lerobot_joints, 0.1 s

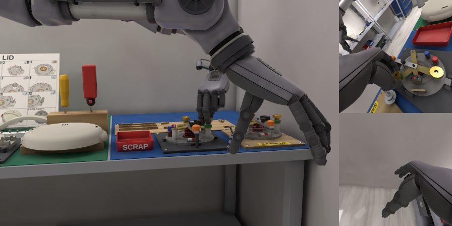R joints 28 -15 58 161 50 -170, 622 -8 113, 0 0 -100, 100 0 0, 96, tips 15 -12 123, 26 105 124, 5 106 125, -16 106 122, -40 102 103. L joints 31 28 40 56 -96 -123, 432 450 67, 0 0 -100, 16 99 0, 21, tips 15 -29 124, 22 -65 125, 5 -65 126, -11 -40 66, -27 -37 59. Torso joints 756. Base. Camera 627 -523 253, -30 94 -17, 95 30 -1
{"right_j1.pos": 28.3, "right_j2.pos": -14.9, "right_j3.pos": 57.6, "right_j4.pos": 160.6, "right_j5.pos": 50.2, "right_j6.pos": -169.6, "right_grip.pos": 100, "right_thumb_x.pos": 15.0, "right_thumb_y.pos": -12.0, "right_thumb_z.pos": 123.1, "right_index_x.pos": 25.9, "right_index_y.pos": 105.4, "right_index_z.pos": 124.4, "right_middle_x.pos": 5.0, "right_middle_y.pos": 106.3, "right_middle_z.pos": 125.3, "right_ring_x.pos": -16.1, "right_ring_y.pos": 106.2, "right_ring_z.pos": 121.7, "right_little_x.pos": -39.7, "right_little_y.pos": 102.0, "right_little_z.pos": 103.2, "left_j1.pos": 31.1, "left_j2.pos": 28.0, "left_j3.pos": 40.4, "left_j4.pos": 55.8, "left_j5.pos": -96.0, "left_j6.pos": -123.1, "left_grip.pos": 22, "left_thumb_x.pos": 15.2, "left_thumb_y.pos": -28.5, "left_thumb_z.pos": 124.3, "left_index_x.pos": 22.1, "left_index_y.pos": -65.5, "left_index_z.pos": 125.2, "left_middle_x.pos": 5.0, "left_middle_y.pos": -64.5, "left_middle_z.pos": 125.5, "left_ring_x.pos": -11.3, "left_ring_y.pos": -40.0, "left_ring_z.pos": 65.7, "left_little_x.pos": -27.0, "left_little_y.pos": -37.4, "left_little_z.pos": 59.2, "t1.pos": 755.7, "forward.pos": 0.0, "left.pos": 0.0, "turn_left.pos": 0.0}

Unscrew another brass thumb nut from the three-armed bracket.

{"right_j1.pos": 28.2, "right_j2.pos": -15.0, "right_j3.pos": 57.6, "right_j4.pos": 160.6, "right_j5.pos": 50.2, "right_j6.pos": -169.6, "right_grip.pos": 100, "right_thumb_x.pos": 15.0, "right_thumb_y.pos": -12.0, "right_thumb_z.pos": 123.1, "right_index_x.pos": 25.9, "right_index_y.pos": 105.4, "right_index_z.pos": 124.4, "right_middle_x.pos": 5.0, "right_middle_y.pos": 106.3, "right_middle_z.pos": 125.3, "right_ring_x.pos": -16.1, "right_ring_y.pos": 106.2, "right_ring_z.pos": 121.8, "right_little_x.pos": -39.7, "right_little_y.pos": 102.0, "right_little_z.pos": 103.2, "left_j1.pos": 29.7, "left_j2.pos": 28.4, "left_j3.pos": 42.4, "left_j4.pos": 57.3, "left_j5.pos": -95.4, "left_j6.pos": -120.7, "left_grip.pos": 6, "left_thumb_x.pos": 16.2, "left_thumb_y.pos": -36.5, "left_thumb_z.pos": 122.3, "left_index_x.pos": 22.1, "left_index_y.pos": -59.9, "left_index_z.pos": 124.4, "left_middle_x.pos": 5.0, "left_middle_y.pos": -61.1, "left_middle_z.pos": 123.6, "left_ring_x.pos": -11.3, "left_ring_y.pos": -40.0, "left_ring_z.pos": 62.7, "left_little_x.pos": -27.0, "left_little_y.pos": -37.5, "left_little_z.pos": 57.2, "t1.pos": 755.7, "forward.pos": 0.0, "left.pos": 0.0, "turn_left.pos": 0.0}
